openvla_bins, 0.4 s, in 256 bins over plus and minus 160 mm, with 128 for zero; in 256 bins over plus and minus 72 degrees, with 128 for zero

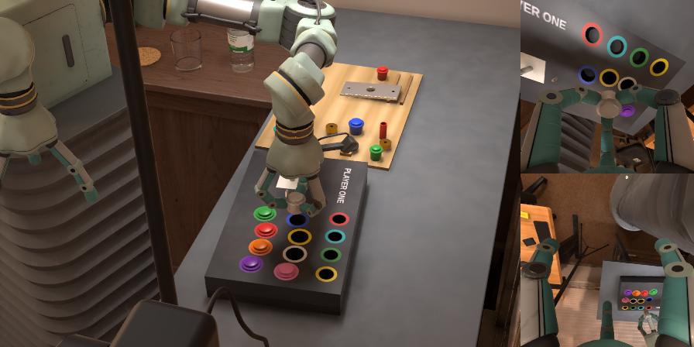R -331 22 1213, 4 79 62, 67 -48 57, 142, tips 0 -82 147, 71 41 147, -71 41 147. L 61 55 1384, 4 78 62, 65 45 -61, 24, tips 0 21 132, 16 -9 131, -18 -11 131. Base. Camera 1022, -5 -79 -61

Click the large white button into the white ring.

128 128 128 128 128 128 255 128 128 128 128 128 128 128 128 128 127 164 133 128 128 128 17 128 128 128 128 128 128 128 128 128 128 128 128
